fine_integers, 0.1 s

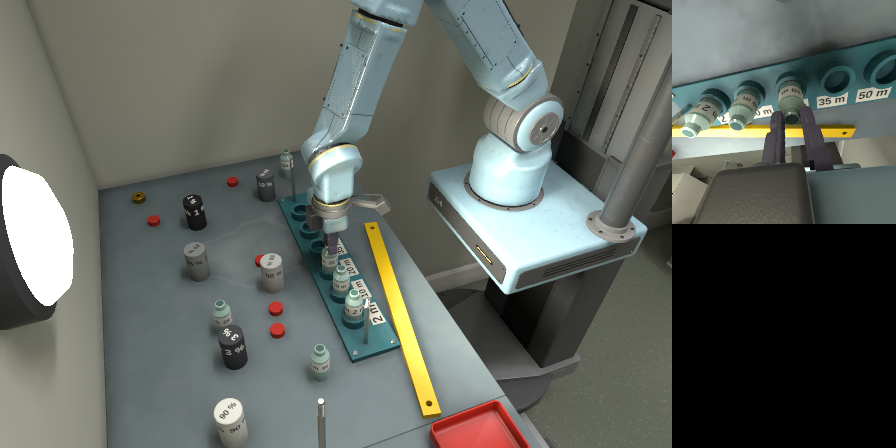R 475 56 90, 1 1 -100, 0 -100 -1, 17. Camera 710 698 736, -27 -71 -65, -94 35 0
47511,5594,9048,-31277,9,-202,1666

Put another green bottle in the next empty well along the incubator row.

47509,5586,8731,-31281,11,-206,1208
